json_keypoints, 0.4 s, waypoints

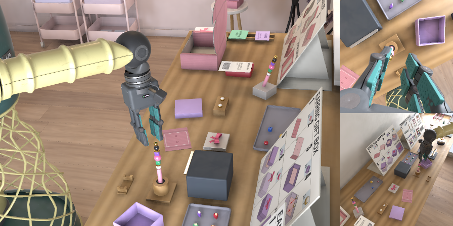R 746 -330 208, 8 -8 -99, -77 -63 -1, 28. Camera 1055 -1343 945, -20 82 -54, 98 19 -8
{"arm": {"points": [736.0, -320.5, 327.6, 764.7, -314.8, 208.8, 727.1, -345.4, 208.1]}}

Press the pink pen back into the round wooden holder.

{"arm": {"points": [682.8, -306.6, 317.3, 729.5, -308.9, 204.1, 702.0, -348.8, 204.0]}}
